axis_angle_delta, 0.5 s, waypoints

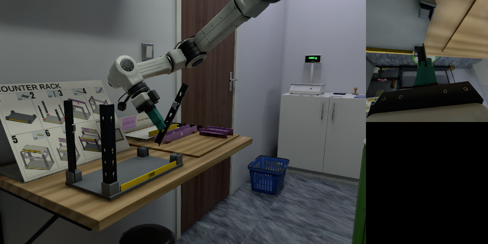R 530 291 126, -48 -31 -82, 55 -83 0, 2. Base. Camera -191 927 318, 69 -70 -18, -71 -70 0

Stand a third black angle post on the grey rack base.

position: -4.7 -0.9 -1.0; rotation: -0.29 0.67 -0.68 30.8; gripper: 0.0
base: 0.0 0.0 0.0
